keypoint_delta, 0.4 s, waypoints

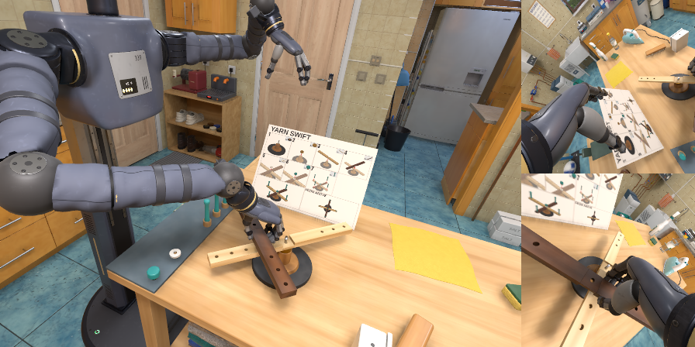R 40 496 556, -3 100 5, 92 1 39, 30, tips 16 22 124, 21 68 126, 4 68 125, -12 67 122, -28 64 109. L 92 169 906, 0 100 0, -92 0 40, 96, tips 15 12 123, 21 -106 124, 4 -106 125, -13 -107 122, -28 -104 102. Base. Camera 648, 4 50 87, 100 -8 0

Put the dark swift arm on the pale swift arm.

R544501484516501505489500493t501529491i499482495m500493498r500496499l500500500 L500500500 B500500500
